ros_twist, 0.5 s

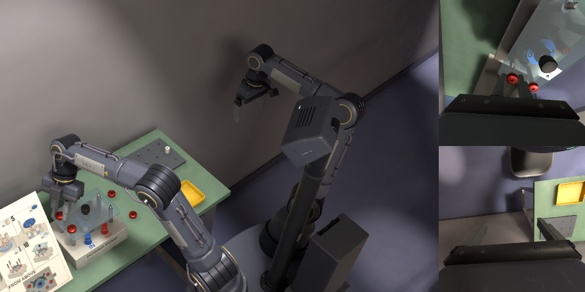R 396 -243 256, 0 0 -100, 0 100 0, 110. L 473 438 145, -15 27 -95, -89 -47 1, 25. Base. Camera -464 889 1479, 46 -54 -71, -67 -73 12

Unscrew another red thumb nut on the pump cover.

right_twist: {linear: {x: 0.000, y: 0.000, z: 0.000}, angular: {x: 0.00, y: 0.00, z: 0.00}}
right_gripper: {position: 0.110}
left_twist: {linear: {x: 0.003, y: 0.003, z: 0.000}, angular: {x: 0.00, y: 0.00, z: 1.31}}
left_gripper: {position: 0.000}
cmd_vel: {linear: {x: 0.000, y: 0.000}, angular: {z: 0.000}}
